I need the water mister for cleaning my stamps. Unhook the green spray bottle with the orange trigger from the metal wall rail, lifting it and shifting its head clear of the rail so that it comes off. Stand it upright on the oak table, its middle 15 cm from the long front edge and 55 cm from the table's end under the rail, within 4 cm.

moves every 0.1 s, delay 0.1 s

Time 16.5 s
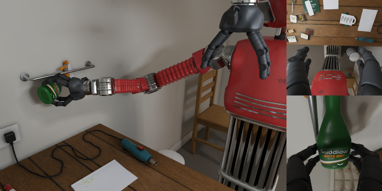C521 R406572458401512508513597520072t519456646i518544646m482544646r482455646e512583518 L561528386500600500423500563126t518574647i518426647m482426647r482574647e641484374

R502512501502501500500e507515494
R507515499503498501500e508513503
R512517497504495501500
R516518496504493501500
R520522494506491501500
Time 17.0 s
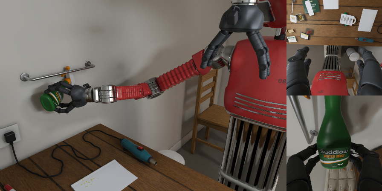C521 R408581457401511506512596524072t519456646i518544646m482544646r482455646e515589517 L561528386500600500423500563126t518574647i518426647m482426647r482574647e641485374

R524526493508490502500
R527527493510491502500
R535524490513492502500e508503519
R542517486516494502500e506502513
R547512484517496502500e506504507
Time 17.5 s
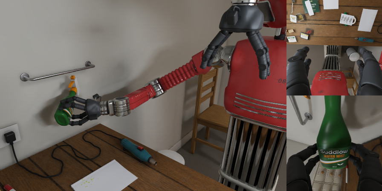C521 R423595451401509491504591542072t519456646i518544646m482544646r482455646e520592528 L561528386500600500423500563126t518574647i518426647m482426647r482574647e641485374

R550512482518497502500e506507502
R549511483518497502500e506508499
R549511482518497502500e506509496
R550508482518497502500e506510493
R550507482518497502500e506511490
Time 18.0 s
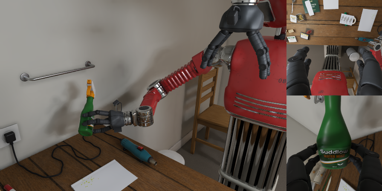C521 R449603441401509488498573568072t519456646i518544646m482544646r482455646e524596529 L561528386500600500423500563126t518574647i518426647m482426647r482574647e641484374

R550506482518497503500e506512488
R551506481518497503500e507514485
R551506481518497502500e508515483
R550506481518497502500e509515480
R551506481518497502500e510516478
